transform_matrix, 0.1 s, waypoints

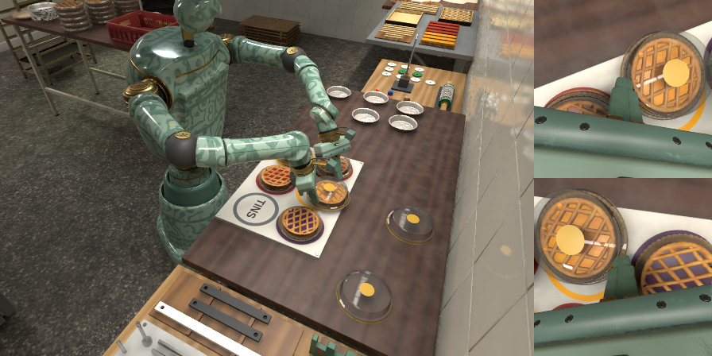R 659 -194 57, 33 12 -94, 34 -94 0, 0. L 691 -55 56, 44 -29 -85, -57 -82 -1, 0. Base. Camera 851 -923 790, -33 68 -66, 90 44 0
right matrix: 0.880 0.340 0.331 0.659 0.317 -0.940 0.123 -0.194 0.353 -0.004 -0.936 0.057; gripper: 0.000
left matrix: 0.696 -0.566 0.441 0.691 -0.486 -0.824 -0.290 -0.055 0.528 -0.013 -0.849 0.056; gripper: 0.000
base: 0.000 0.000 0.000

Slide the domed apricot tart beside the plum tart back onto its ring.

right matrix: 0.878 0.345 0.332 0.642 0.318 -0.939 0.133 -0.191 0.357 -0.011 -0.934 0.059
left matrix: 0.695 -0.572 0.435 0.672 -0.484 -0.820 -0.305 -0.058 0.531 0.001 -0.847 0.058
